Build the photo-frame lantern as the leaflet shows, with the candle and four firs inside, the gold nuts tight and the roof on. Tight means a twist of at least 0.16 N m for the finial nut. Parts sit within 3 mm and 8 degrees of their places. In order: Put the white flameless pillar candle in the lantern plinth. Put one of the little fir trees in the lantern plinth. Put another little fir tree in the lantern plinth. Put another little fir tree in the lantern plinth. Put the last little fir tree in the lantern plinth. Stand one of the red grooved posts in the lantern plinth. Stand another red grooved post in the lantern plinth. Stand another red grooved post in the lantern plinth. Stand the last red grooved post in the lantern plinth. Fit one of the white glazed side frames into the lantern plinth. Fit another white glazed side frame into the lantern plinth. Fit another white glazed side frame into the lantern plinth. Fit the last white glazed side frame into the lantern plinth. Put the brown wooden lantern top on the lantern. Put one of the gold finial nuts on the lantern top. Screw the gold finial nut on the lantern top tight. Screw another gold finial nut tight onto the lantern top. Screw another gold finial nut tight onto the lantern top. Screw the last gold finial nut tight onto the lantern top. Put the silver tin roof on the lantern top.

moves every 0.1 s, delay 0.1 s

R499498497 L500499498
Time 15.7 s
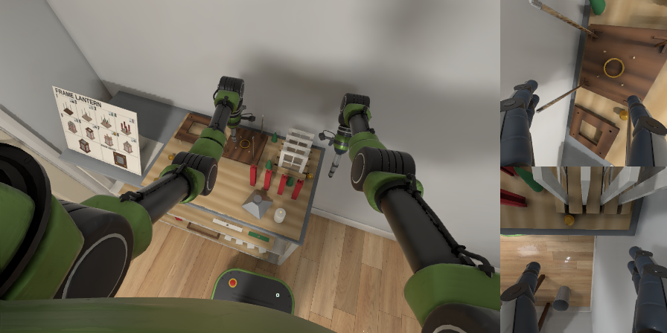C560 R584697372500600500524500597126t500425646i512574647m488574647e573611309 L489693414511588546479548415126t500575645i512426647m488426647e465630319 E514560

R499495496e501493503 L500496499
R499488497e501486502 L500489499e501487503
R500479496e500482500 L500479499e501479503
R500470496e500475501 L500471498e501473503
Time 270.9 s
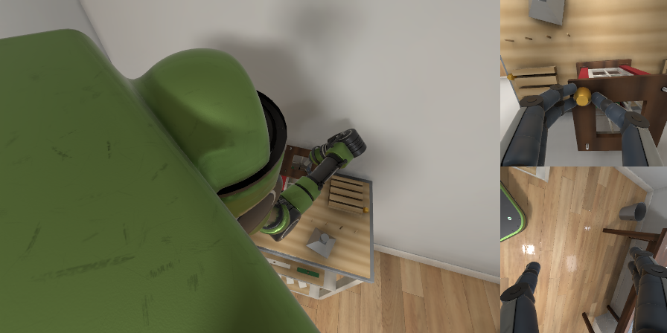C554 R602721188542591502590458503126t500425646i512574647m488574647e509654185 L568697380503600498411503546019t500519645i512482647m488483647e519649313 E568555

L499498501500558500500i500509497m500507497
L500498501501561500500t500490496i500510496m500508497
L500498501501562500500t500489495i500512496m500510496
L500498501501562499500t500488495
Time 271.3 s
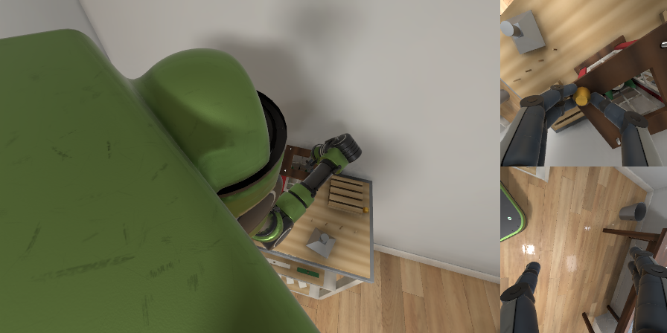C554 R602721188542591502590458503126t500425646i512574647m488574647e508654185 L568697380501600496451504587016t500517645i512482646m488484646e513652308 E568555

L500497501501562499500
L500498500501562499500
L500499499502559499500
L499498499502543498500
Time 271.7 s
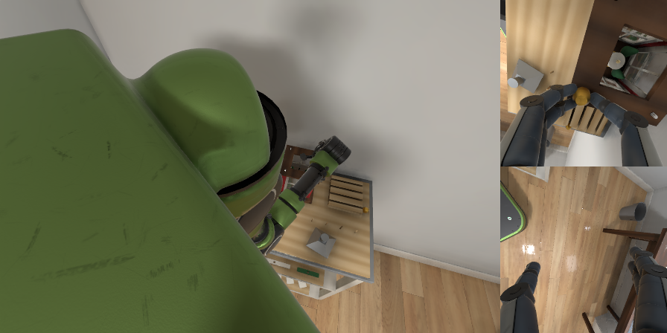C554 R602721188542591502590458503126t500425646i512574647m488574647e508654185 L568697380499600495516505599016t500516644i512483646m488484646e507654304 E568555

L499498499501525498500
hold
hold
hold
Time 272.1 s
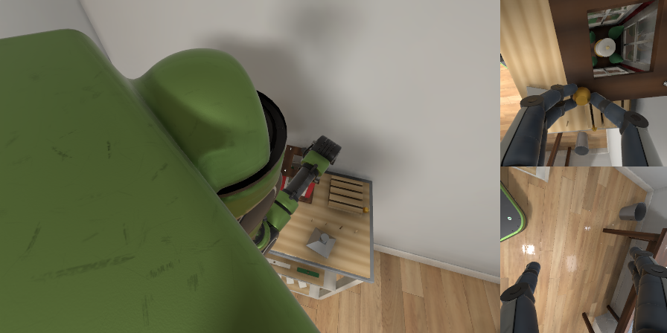C554 R602721188542591502590458503126t500425646i512574647m488574647e509654185 L569697380498600497551503586016t500516644i512483646m488485646e504655302 E568555

hold
Lt500494498i500506498m500505498
Lt500499500i500501500m500501500
Lt500502500i500498500m500498500
Lt500503500i500497500m500497500
L499499500t500504500i500496500m500496500
Lt500507500i500493500m500493500
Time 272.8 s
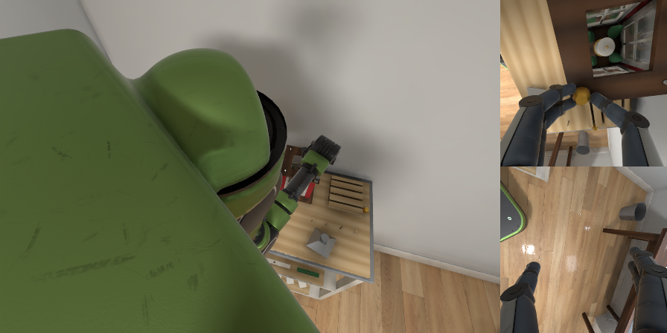C554 R602721188542591502590458503126t500425646i512574647m488574647e509654185 L569697380499600497552503586020t500519645i512480647m488482646e504655302 E568555

L499500500m500492500
Lt500505501i500496500m500494500
Lm500497500
hold
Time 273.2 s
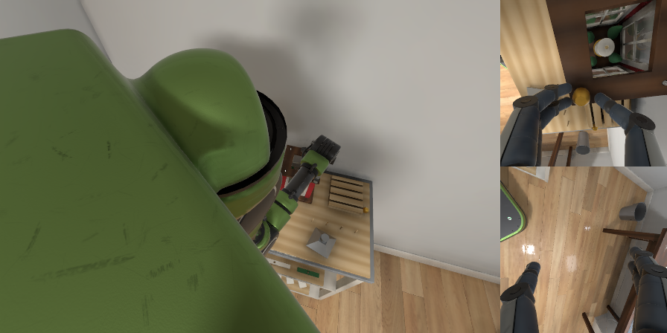C554 R602721188542591502590458503126t500425646i512574647m488574647e509654185 L569697380499600497551503586033t500525645i512474647m488475646e504655302 E568555

L499499499500490500500t500501500
L499498500500473500500
L499498501500456500500
L499498501500445501500
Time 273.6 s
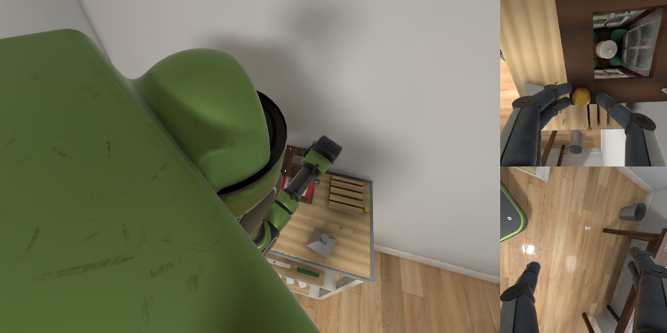C554 R602721188542591502590458503126t500425646i512574647m488574647e509654185 L569697380499600496538504592036t500527645i512474647m488474646e505655302 E568555

L498498500501440501500
L498499499501438501500
L498498499501438500500
L498499499501438500500
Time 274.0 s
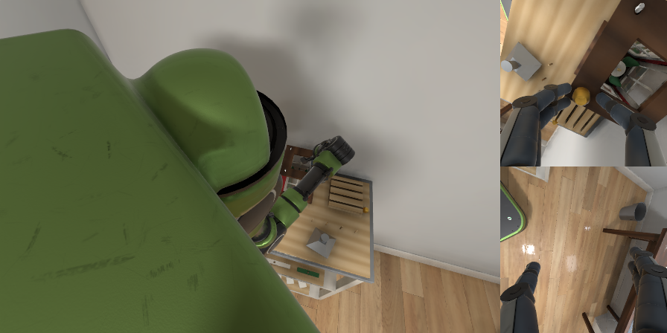C554 R602721188542591502590458503126t500425646i512574647m488574647e509654185 L568697380501600496476504597036t500527645i512474647m488474646e509653305 E568555

L498499498500438500500
L499500498500438501500
L499500498500448501500t500495500i500505500m500505500
L499499499500466501500
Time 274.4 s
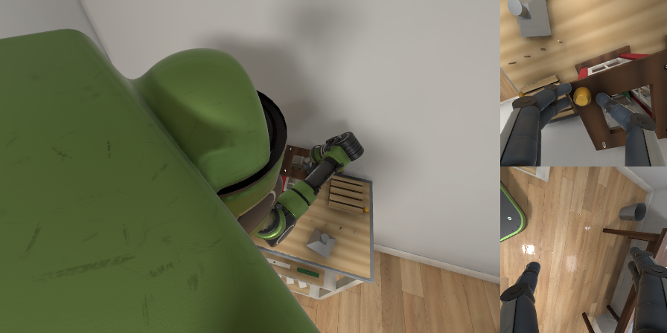C554 R602721188542591502590458503126t500425646i512574647m488574647e509654185 L568697380503600498421504561036t500527645i512474647m488474646e516650311 E568555

Lt500495500i500505500
Lt500495500i500505500m500505500
Lt500495500i500505500m500505500
Lt500495500i500505500
